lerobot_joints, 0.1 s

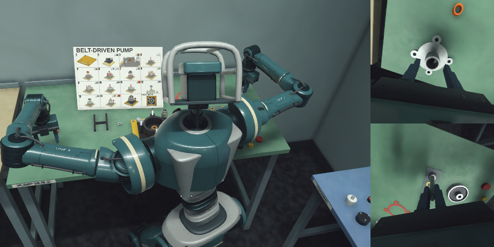R joints 118 93 -112 97 -91 96 85, 354 -537 125, 0 0 -100, -99 -17 0, 12. L joints 110 59 -120 88 -80 77 16, 493 381 83, 1 0 -100, -16 -99 0, 59. Torso joints 350. Base. Camera -550 465 1082, 59 -44 -68, -54 -84 7
{"right_j1.pos": 118.2, "right_j2.pos": 93.1, "right_j3.pos": -111.9, "right_j4.pos": 97.4, "right_j5.pos": -90.9, "right_j6.pos": 96.2, "right_j7.pos": 84.9, "right_grip.pos": 11, "left_j1.pos": 109.5, "left_j2.pos": 59.2, "left_j3.pos": -120.3, "left_j4.pos": 87.9, "left_j5.pos": -79.6, "left_j6.pos": 76.8, "left_j7.pos": 15.9, "left_grip.pos": 53, "t1.pos": 350.2, "forward.pos": 0.0, "left.pos": 0.0, "turn_left.pos": 0.0}

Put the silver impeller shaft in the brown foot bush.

{"right_j1.pos": 118.3, "right_j2.pos": 93.1, "right_j3.pos": -111.6, "right_j4.pos": 97.4, "right_j5.pos": -90.8, "right_j6.pos": 96.7, "right_j7.pos": 84.9, "right_grip.pos": 0, "left_j1.pos": 109.5, "left_j2.pos": 59.2, "left_j3.pos": -120.3, "left_j4.pos": 87.9, "left_j5.pos": -79.6, "left_j6.pos": 76.8, "left_j7.pos": 15.9, "left_grip.pos": 53, "t1.pos": 350.2, "forward.pos": 0.0, "left.pos": 0.0, "turn_left.pos": 0.0}
